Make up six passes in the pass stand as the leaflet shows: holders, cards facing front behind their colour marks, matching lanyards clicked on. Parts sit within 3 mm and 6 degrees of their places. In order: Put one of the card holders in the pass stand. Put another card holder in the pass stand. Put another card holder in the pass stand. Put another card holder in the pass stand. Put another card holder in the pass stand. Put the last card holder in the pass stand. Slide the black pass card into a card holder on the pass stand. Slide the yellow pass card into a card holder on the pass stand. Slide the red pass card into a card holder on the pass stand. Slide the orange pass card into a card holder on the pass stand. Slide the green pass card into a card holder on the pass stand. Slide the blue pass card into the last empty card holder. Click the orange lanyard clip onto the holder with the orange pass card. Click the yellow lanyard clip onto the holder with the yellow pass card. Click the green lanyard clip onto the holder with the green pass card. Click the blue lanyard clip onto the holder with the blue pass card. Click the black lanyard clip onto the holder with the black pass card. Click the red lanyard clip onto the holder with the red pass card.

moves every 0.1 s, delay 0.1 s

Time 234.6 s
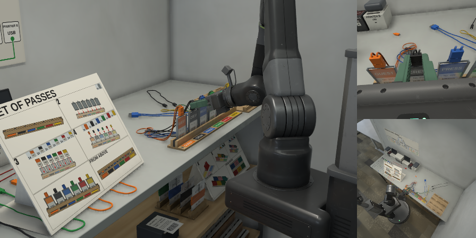C518 R514598599418532548551500586020e570485566

R499501500500501500514
hold
hold
hold
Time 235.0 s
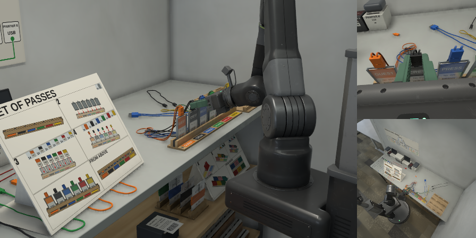C518 R514598599419532549551500586034e570485566

hold
hold
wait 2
R506494494500497498540
R511489490500494497540
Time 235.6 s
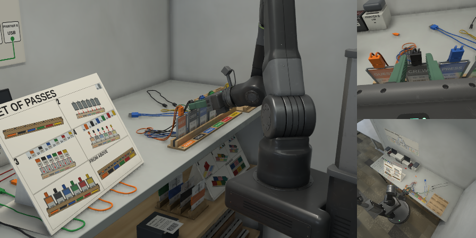C518 R515597599418533547550500587034e571484563

R505487493500491494540
R494487500500488490540
R488488505501486488540
R486491509502486488533
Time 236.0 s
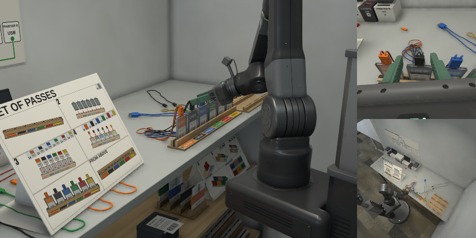C518 R515592597416542535537495593061e572479549

R484495512502486488500
R481498512502486488500
R479502512502487488500
R477505513502487487500
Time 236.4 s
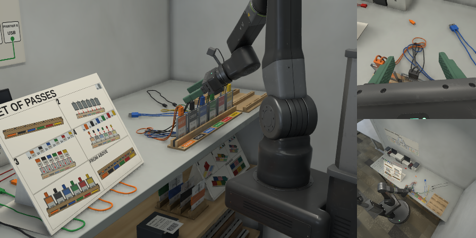C518 R506591603420557517511486598083e567478543

R476509515501487487500
R474511516501487487500
R472513517501488487500
R470513516501488487500
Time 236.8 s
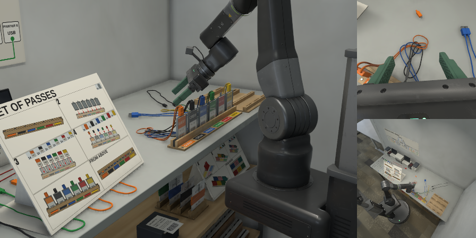C518 R494595610431572503489485598083e558481552

R469514516501488486500
R470514516501488486500
R471515515501489486500
R473515513501489486500
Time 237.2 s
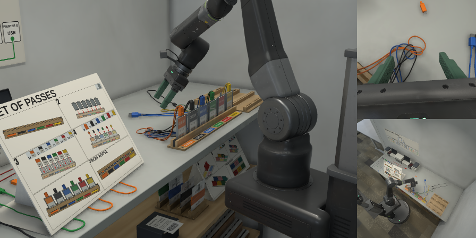C518 R481602617449585493468489594083e544488561

R475514511502489486500
R478513509502489487500
R484511507502490489500
R489508505503493491500
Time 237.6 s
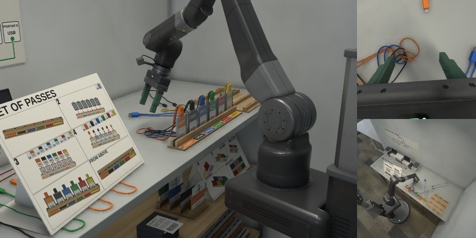C518 R472607622466593488452494588083e533494566

R495504502502496495500
hold
hold
hold
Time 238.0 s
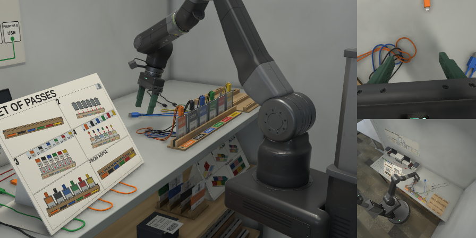C518 R469609622473596488447495585083e528497567

hold
hold
R501499499
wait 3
R501494500e500495500
R501486500e500487500
R501481499e499482500
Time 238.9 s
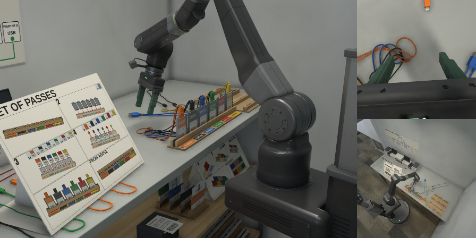C518 R470608622473596489448495585083e528497567

R501482499e499482501
R500487499e499487501
hold
hold
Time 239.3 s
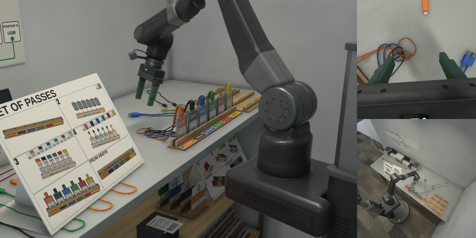C518 R470601622473596489448495585083e528489567

hold
hold
hold
B500501500
B500507500
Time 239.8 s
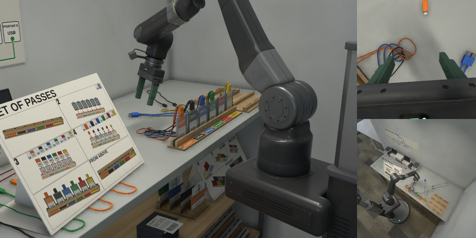C518 R469601622473596489448495585083e528489567

R501499499 B499516500
B498527500
B498537500
B498546500
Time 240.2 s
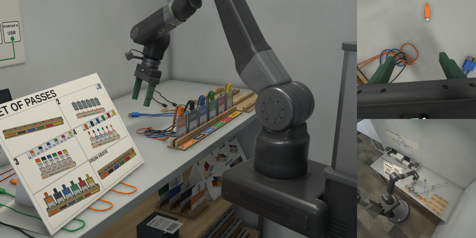C518 R464601616473596488448495585083e521489559

B498553500
B497558500
B497562500
B496565500
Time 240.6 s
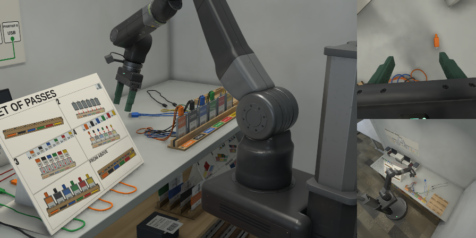C518 R447601599473596488447495585083e503489541

B496567500
B497566500
B497564500
B497560500
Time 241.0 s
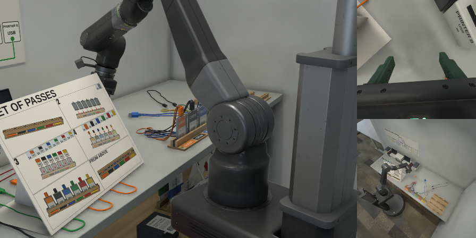C518 R430601579473596489448495585083e488489524

B497555500
B498548500
B498539500
B498530500
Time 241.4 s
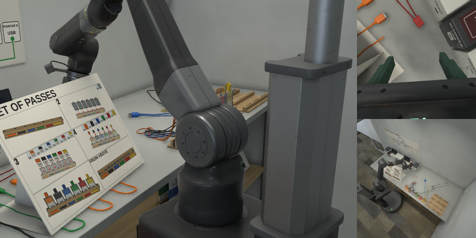C518 R412601560473596489448495585083e469489503

B499521500
B500511500
hold
hold
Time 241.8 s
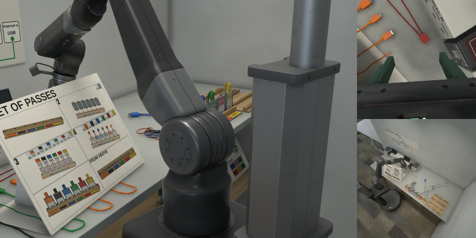C518 R406601554473596489448495585083e465489499

hold
hold
R500500499501499500500
R498503498503496497500
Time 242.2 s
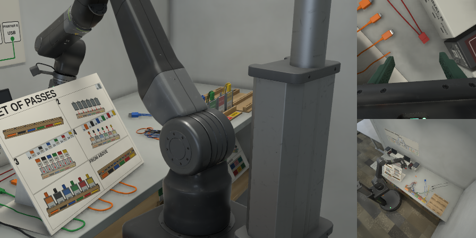C518 R407601555473596489447495585083e465489499

R496507497505492494500
R494512497506489493500
R494515497507487492500
R495515497507486491500
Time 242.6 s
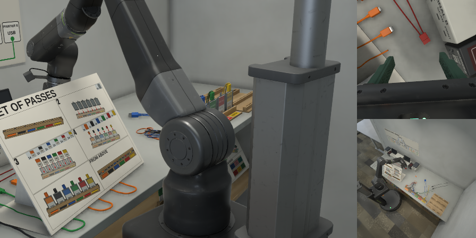C518 R405605554483598493436494577083e459492498

R495516496507486490500
R495516497507487491500
R496516497507487491500
R498513498506489492500
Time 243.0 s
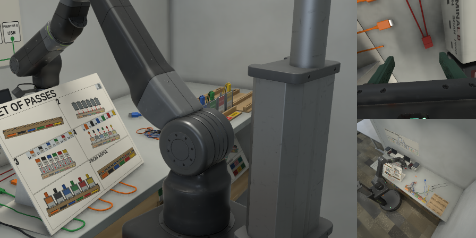C518 R402612553497600501421497561083e451497497

R498511498505491494500
R499505499503495497500
hold
R501499500
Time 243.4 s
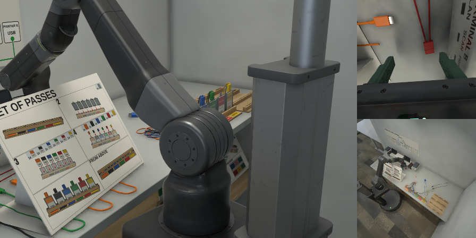C518 R401616552505600508414500552083e448499496

hold
hold
hold
R499510498500499500500
R496520498500498500500
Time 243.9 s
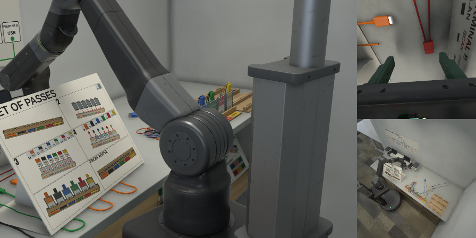C518 R401618552505600508414500551083e447500496

R497523498
R499519499
R501511499
hold
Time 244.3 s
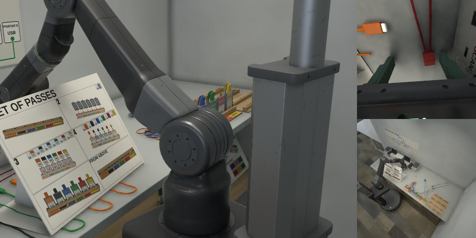C518 R400627551505600508414500551083e443504498

hold
hold
R501499500
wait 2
R501499501
hold
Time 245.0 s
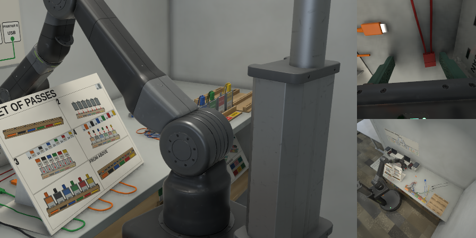C518 R400626552505600508414500550083e443504498

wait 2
R501499499500500500460
R501499499500500500460
R501499500500500501460
R501499500
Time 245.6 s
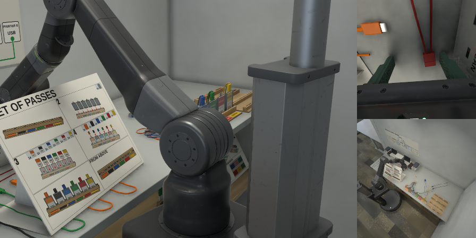C518 R400626552505600508414500550082e443504498

R501499499500500500460
R501499499500500500460
R501499500500500500460
R501499500500500500460
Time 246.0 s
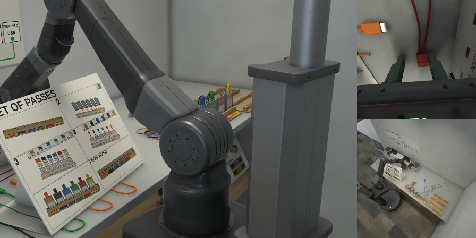C518 R400626552504600507414500550040e444504498

R501500499500500500460
R501500499
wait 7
R501500499
hold
hold
R501484499
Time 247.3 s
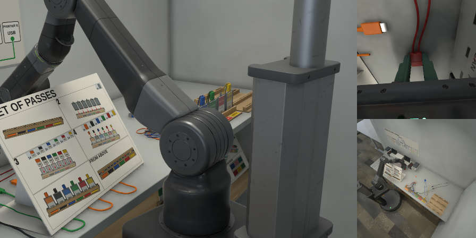C518 R400626552504600508414500551020e444504498

R501468499
R501458500500500501500
R502457501499502503500
R504452503499504506500
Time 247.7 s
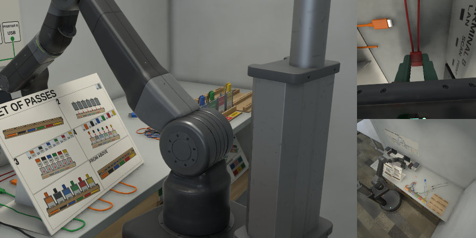C518 R400613552503600507414499551020e451496494

R507447504499506510500
R509445504498507512500
R511446505498507512500
R512447507499507512500
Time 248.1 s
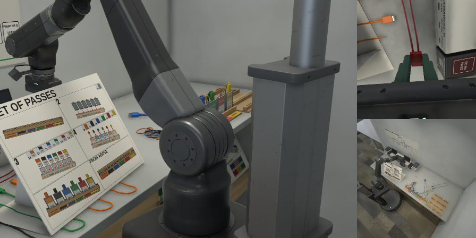C518 R403590553488599505420487559020e466484490

R514447508499508512500
R516447509499508513500
R518448510499507513500
R520449512500507512500
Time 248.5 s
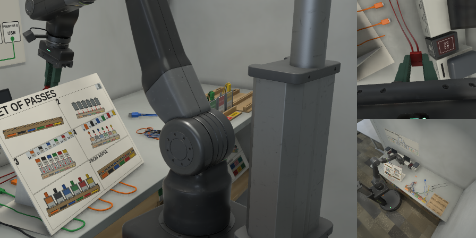C518 R409567557470595506431474568020e481476484

R521451514500508512500
R524452515500508512500
R526453517501508512500
R528456519501509512500
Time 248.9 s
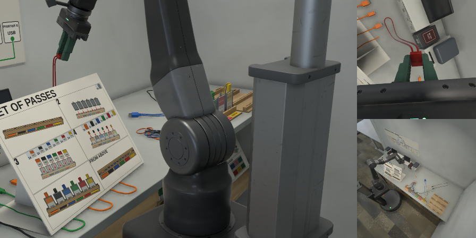C518 R419545564454588511446463575020e493472479

R530459521501509512500
R533462524501509511500
R535464526501509510500
R536468528501509510500
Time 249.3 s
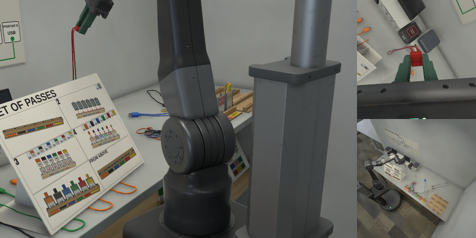C518 R432527575441579519464454581020e500470477

R537471530501510510500
R538475532501510509500
R540480533501509509500
R540486535500509508500
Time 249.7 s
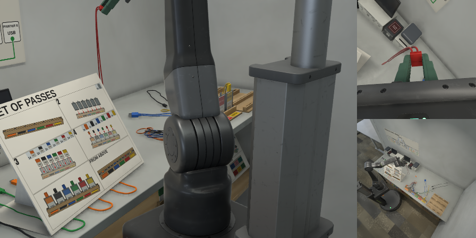C518 R449516589434570529483449584020e504471480

R541490536500509508500
R541494536500508508500
R541498536500507508500
R540502536499506508500
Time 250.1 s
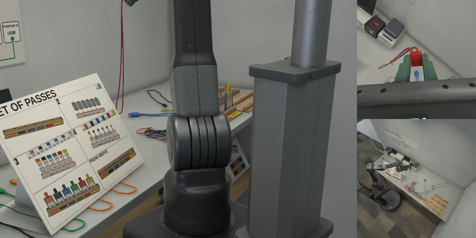C518 R467512605430561537500449586020e508474491

R539506536499506508500
R539511535499506508500
R538515534498506508500
R538518532498505508500
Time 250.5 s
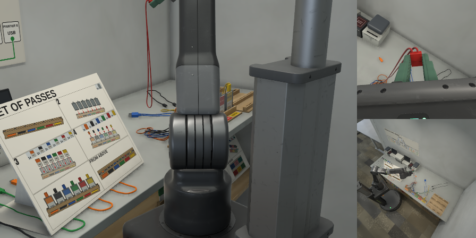C518 R484516622427554542514452586020e515480506

R537522531498504508500
R536525529498503509500
R534528527498503509500
R533531524498503509500
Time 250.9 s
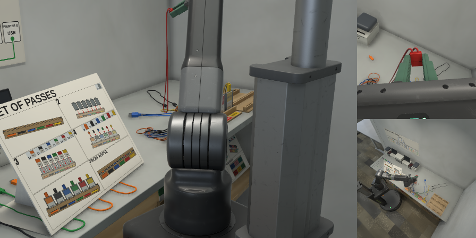C518 R498525635423547544523457587020e521488517

R533534522498503509500
R532537519498503509500
R531539516497503509500
R530540513497503510500
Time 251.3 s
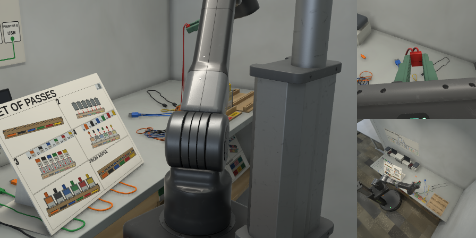C518 R514542646419537546533465587020e533504532

R529542510497502511500
R527544506496502511500
R526545503496503511500
R525545499496503511500
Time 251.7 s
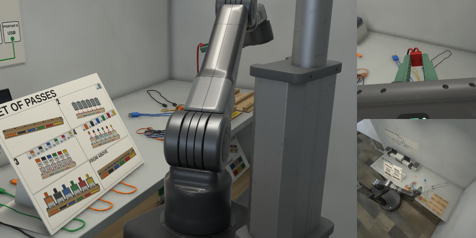C518 R527562651415526547541477588020e544518541

R524546496495503511500
R523546494495503512500
R522545491495504512500
R518540490495504511500
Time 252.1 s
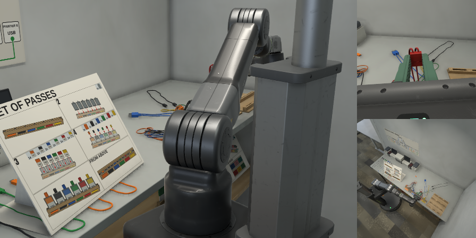C518 R538583650414514549549491587020e553532544

R513530490496503508500
R507517493498501504500
hold
R500499499500500500500
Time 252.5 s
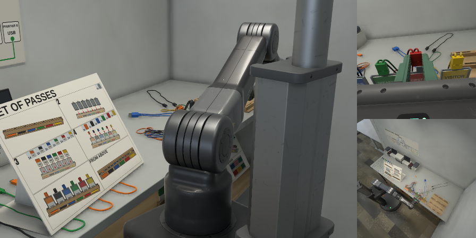C518 R543594647415508552552501585020e557537545

hold
hold
hold
R498498499
hold
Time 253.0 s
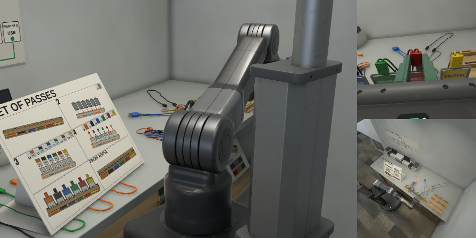C518 R543594647415508552552501585020e557537545

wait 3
R499499499
R498500502499502501500
R498501504499504501500
R498502503
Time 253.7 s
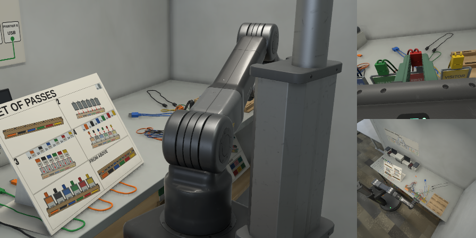C518 R542594648415508553553502585020e556537545

R499503500500501500500
R500505499
R500506499
R500507499
